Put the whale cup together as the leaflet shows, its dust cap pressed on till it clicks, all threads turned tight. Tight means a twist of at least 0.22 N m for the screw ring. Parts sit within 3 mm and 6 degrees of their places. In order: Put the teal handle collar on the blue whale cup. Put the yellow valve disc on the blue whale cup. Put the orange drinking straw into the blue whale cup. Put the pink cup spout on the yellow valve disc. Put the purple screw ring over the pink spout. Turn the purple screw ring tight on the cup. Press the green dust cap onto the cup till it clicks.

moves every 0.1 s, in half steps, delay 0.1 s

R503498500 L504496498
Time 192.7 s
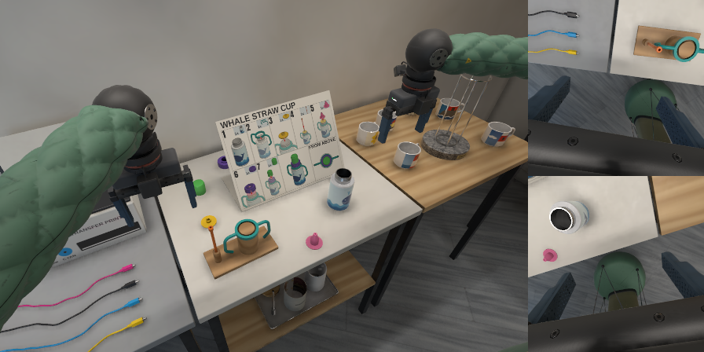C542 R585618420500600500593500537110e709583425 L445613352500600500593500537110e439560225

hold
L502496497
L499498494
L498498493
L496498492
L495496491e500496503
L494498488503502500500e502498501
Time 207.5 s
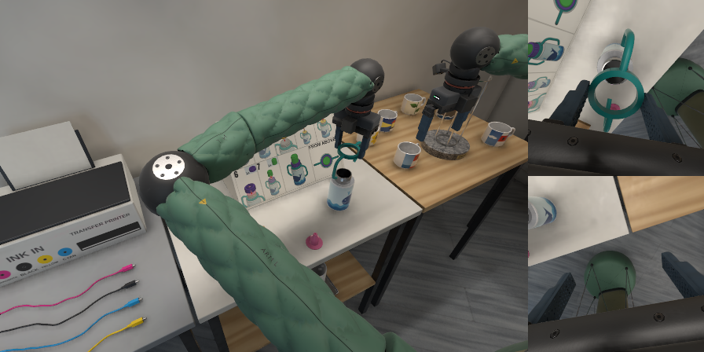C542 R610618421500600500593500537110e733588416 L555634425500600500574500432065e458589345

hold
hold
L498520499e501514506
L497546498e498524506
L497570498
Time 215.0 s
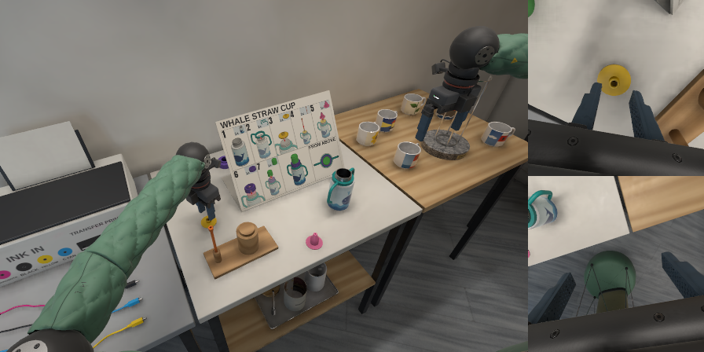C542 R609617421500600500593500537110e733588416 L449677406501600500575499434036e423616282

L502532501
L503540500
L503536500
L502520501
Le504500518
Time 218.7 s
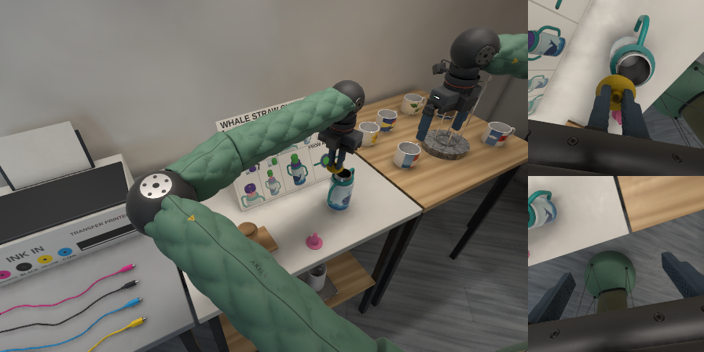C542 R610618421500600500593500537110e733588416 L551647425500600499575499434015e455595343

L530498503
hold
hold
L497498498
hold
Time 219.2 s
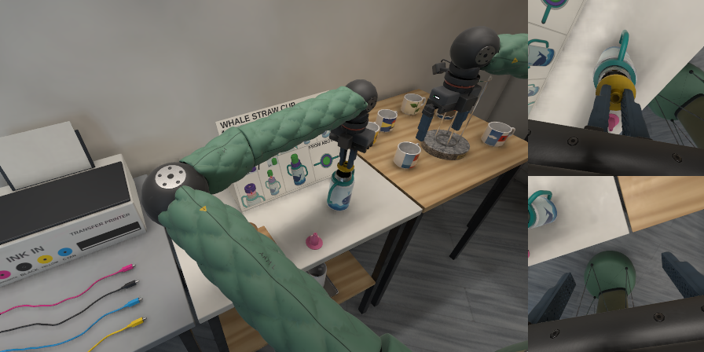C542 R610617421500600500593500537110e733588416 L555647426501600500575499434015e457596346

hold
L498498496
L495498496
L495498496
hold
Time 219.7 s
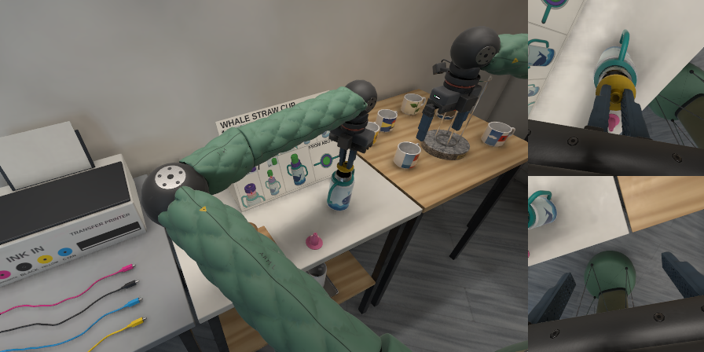C542 R610618421500600500593500537110e733588416 L554648426501600500575499434015e457596346

hold
L500512497
L500524497
L500530497
L500522497502502501500e504514508
L500512497e502504504
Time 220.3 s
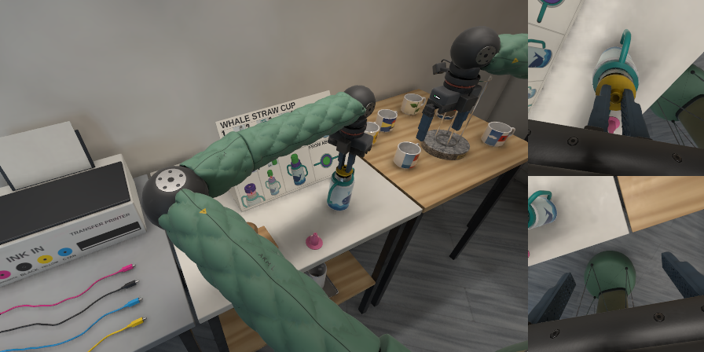C542 R610618421500600500593500537110e733588416 L554652426501600499575499434015e456598346

Le504504505
hold
hold
L500498497500498500515
hold
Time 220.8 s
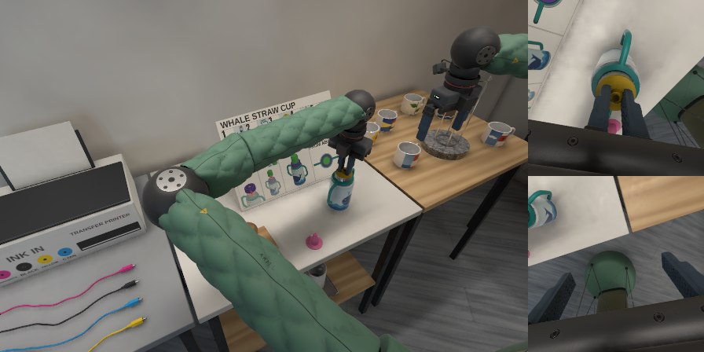C542 R610617421500600500593500537110e733588416 L554654426500600500574500433015e456598346

L498498496500500500500
hold
L497494498
L494474495500496500500
L486452489500490500500
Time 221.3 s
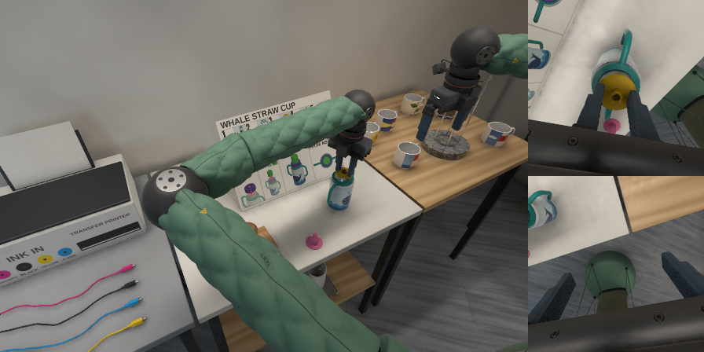C542 R610618421500600500593500537110e733588416 L554653426500600500575500434030e456598346

L460442474500482500500
L432450458500478500504e457482441
L409460445500480500500
L404472441500482500500
L404484441500484500500
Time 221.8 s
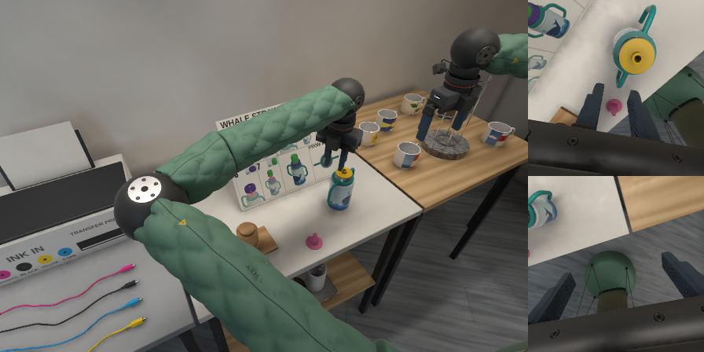C542 R610617421500600500593500537110e733588416 L539642417500600500584500446034e445593330

L404488441500486500500e446510410
L404492441500486500500e450510408
L405492440500488500500e456514410
L402496440499488502500e458518410
L402498440499488502500e463522411
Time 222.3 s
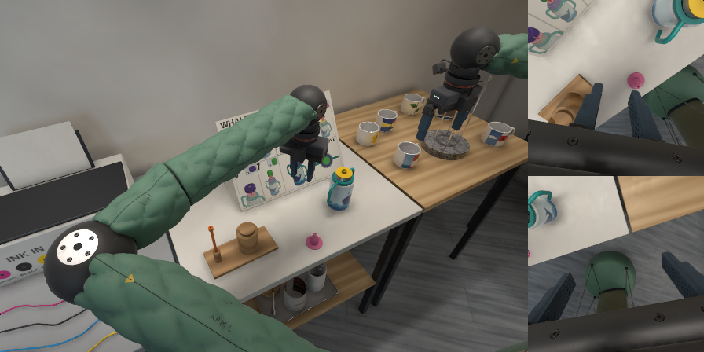C542 R610617421500600500593500537110e733588416 L515640402500600501590500457034e431596304

L403498443500488500500e467522409
L402500440498488499500e469524406
L404500441500488500500e476526410
L406502442499488502500e480522414
L406502442499488502500e483524414
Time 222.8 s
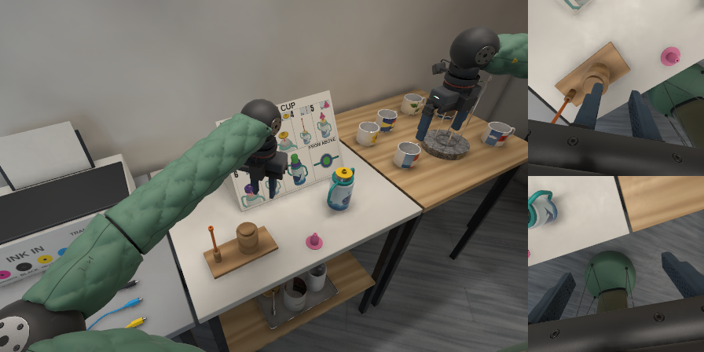C542 R609617421500600500593500537110e733588416 L489640388501600500594500467034e423601278

L406502442500488500500e487524415
L406504442500488500500e491526417
L413502446499488502500e495520428
L429500455499488502500e497518445
L453500469e498512463
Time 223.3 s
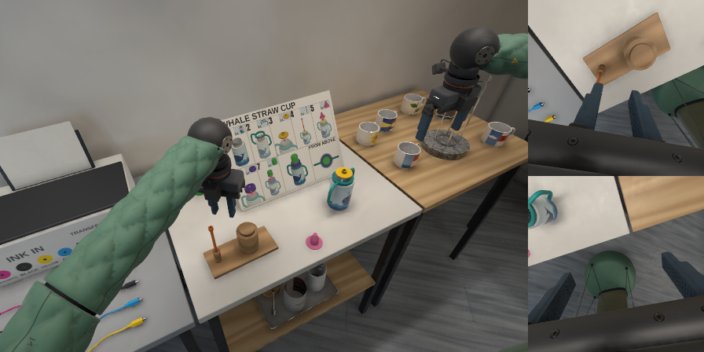C542 R609617420500600500593500537110e733588416 L465642374500600500597500477034e421607256

L477500485500496500500
L494498495
hold
hold
hold
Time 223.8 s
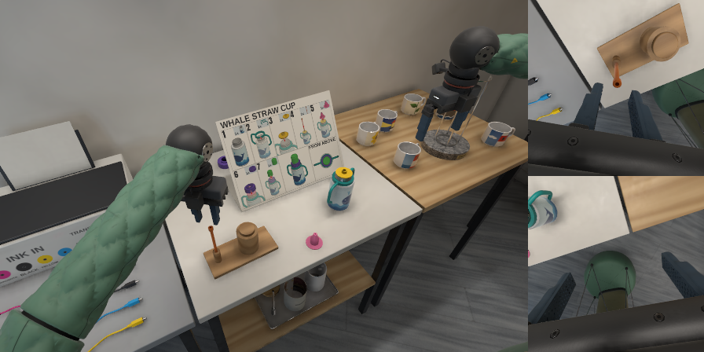C542 R609617421500600500593500537110e733588416 L460642371501600500598499480034e421608253

hold
L506496499
L507494500
L506494499
hold
hold
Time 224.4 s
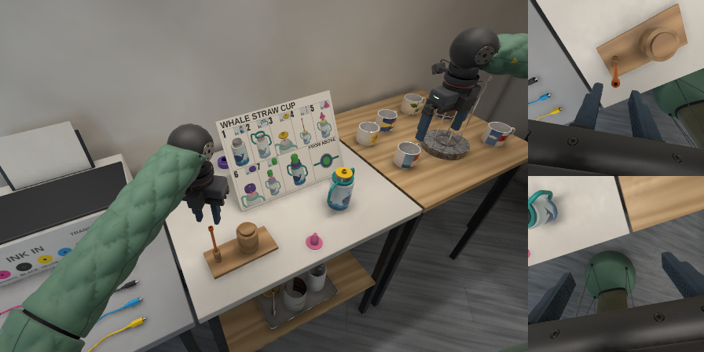C542 R609617421500600500593500537110e733588416 L461642371501600500598499480034e421607253

hold
L503518500
L503538500
L503544500
L501534498
L503518500
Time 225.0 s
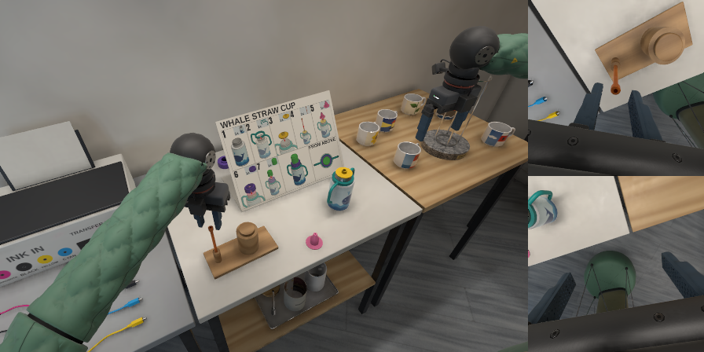C542 R609617421500600500593500537110e733588416 L461649371501600500598499480034e421610252

hold
hold
L503496500500500503476
hold
L501496498500500500500
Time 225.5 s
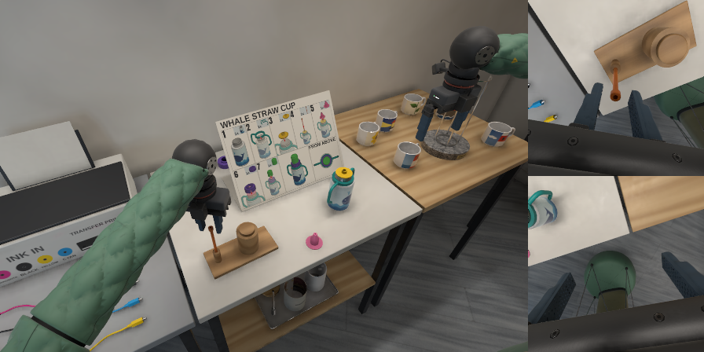C542 R609617421500600500593500537110e733588416 L461651371500600500598500480017e421610253

hold
hold
L504498498500500500497
hold
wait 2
L503466500
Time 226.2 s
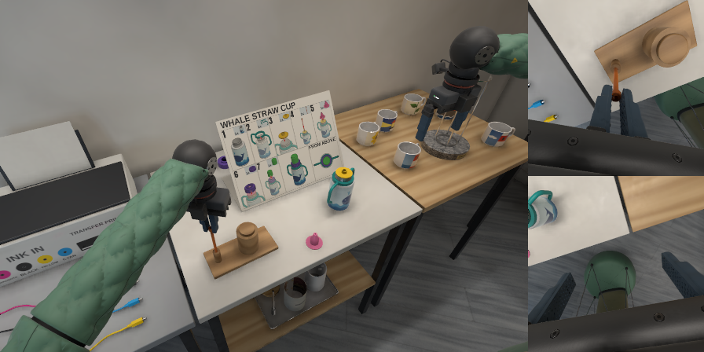C542 R609617421500600500593500537110e733588416 L461651371500600500598500480012e421610252

L503432500e503476520
L509408505
L521404509
L546412523
L568426537
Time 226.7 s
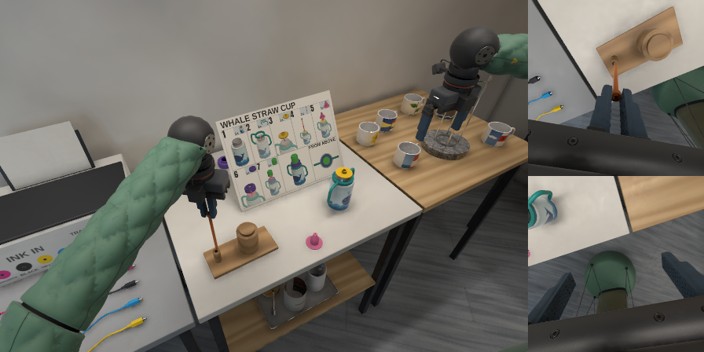C542 R609617420500600500593500537110e733589416 L463633373500600500598500480012e421603258

L583442549e511456594
L591452552
L595460553
L598466553
L600470554e528464605
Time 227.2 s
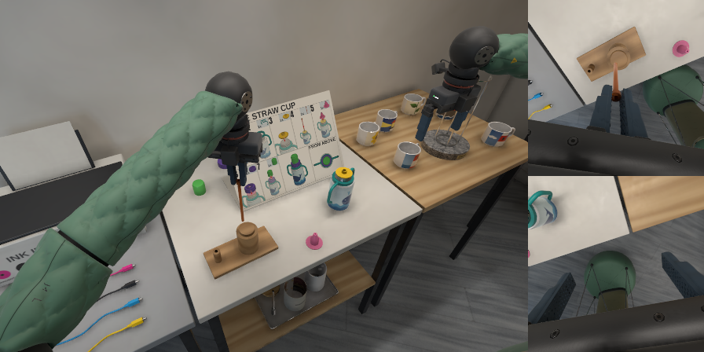C542 R609617421500600500593500537110e733588416 L485620385500600500598500480012e425593281

L597476554e532464600
L597478554e534468600
L597480554e541472605
L598484556e543474601
L597488554e549476601
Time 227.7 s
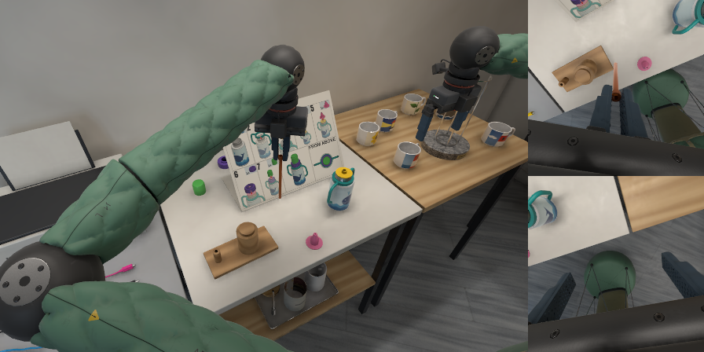C542 R610617421500600500593500537110e733588416 L507615398500600500598500480012e432586301

L600490554e553480601
L600490554e557480600
L597492554
L597494554
L597500554
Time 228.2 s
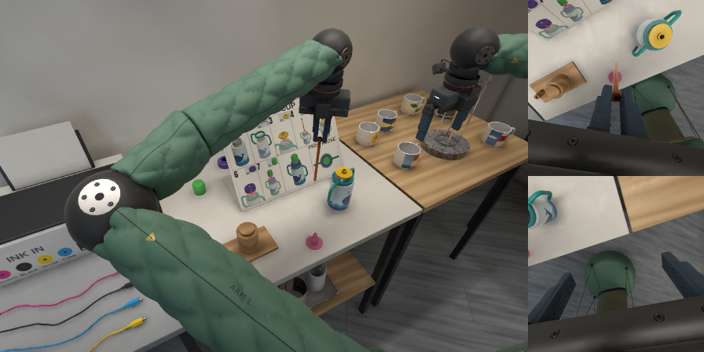C542 R610617421500600500593500537110e733588416 L535613414500600499598500480012e449578329

L591502552e567490584
L574502542
L552500527
L524500511
hold
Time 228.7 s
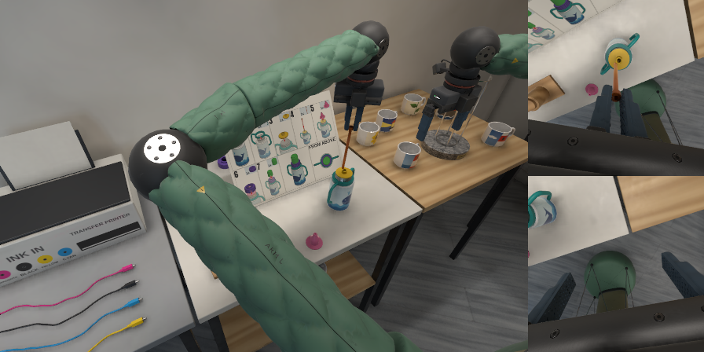C542 R610618421500600500593500537110e733588416 L554614425500600499598500480012e460576342

hold
L498496496
hold
hold
L497498498
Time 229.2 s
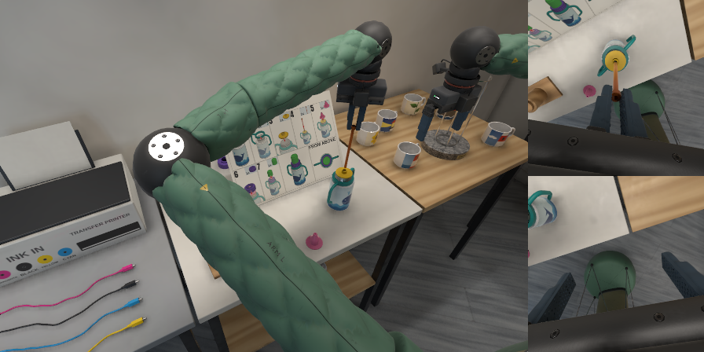C542 R610617421500600500593500537110e733588416 L555614426500600500598500480012e461576343

L495498496
hold
L498496496
hold
hold
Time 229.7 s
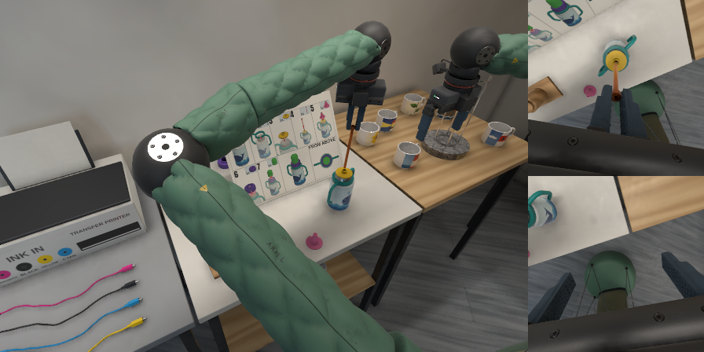C542 R610617421500600500593500537110e733588416 L554614425500600500598500480012e461576342

L500500497
L500504497
L500508497
L500508497
L500508497
L498508496
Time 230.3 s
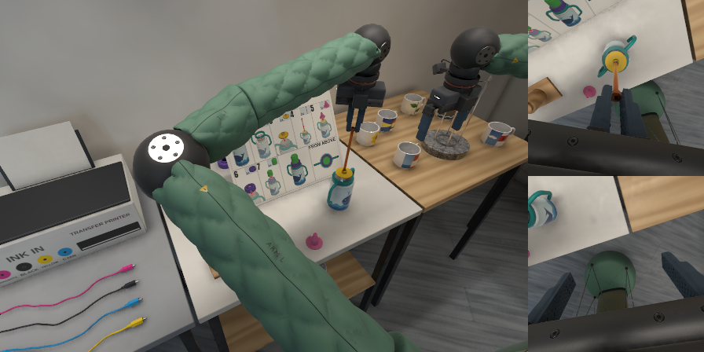C542 R610618421500600500593500537110e733588416 L554616426500600500598500480012e460577343

L498510496
L500508497
L500506497
hold
hold
